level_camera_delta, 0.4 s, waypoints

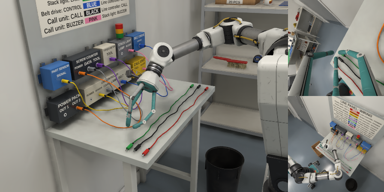R -65 500 880, -41 67 -62, 37 74 55, 17, tips 0 -15 199, 13 8 200, -13 7 200. Base. Camera 584, -2 41 91, 100 4 0

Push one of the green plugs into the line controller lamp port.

R504552503497493502501t500500500i500500500m500500500 B500500500
